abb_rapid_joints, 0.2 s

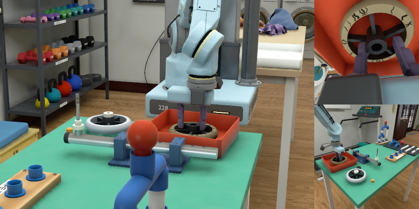R joints -24 39 -11 109 2 40 -4, 530 136 826, 0 0 -100, -1 -100 0, 41. Torso joints 462. Camera 1704 361 1198, -93 -26 -26, -27 96 1
MoveAbsJ [-24.5,38.8,-11.4,108.6,2.3,39.7,-4.5], vmax, fine, tool0;
g_MoveTo 41.1;
Set_torso [462.2];

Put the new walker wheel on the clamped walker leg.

MoveAbsJ [-24.9,38.2,-11.6,108.4,1.9,40.6,-4.3], vmax, fine, tool0;
